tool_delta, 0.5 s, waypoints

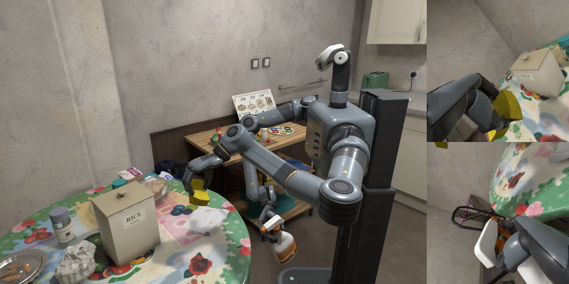R 214 735 867, 47 3 -88, -80 44 -41, 33, tips 16 27 122, 27 83 124, 6 71 124, -15 73 121. L -86 476 791, -24 96 -11, 93 26 24, 31, tips 17 -16 124, 25 -63 125, 6 -62 125, -14 -61 122. Base. Camera 762, -2 37 93, 100 5 0

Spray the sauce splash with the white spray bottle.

R500500499498498503485t505504499i500497500m499497499r500500500 L500500499500500500485t500491499i500504500m500503499r500501500 B500500500
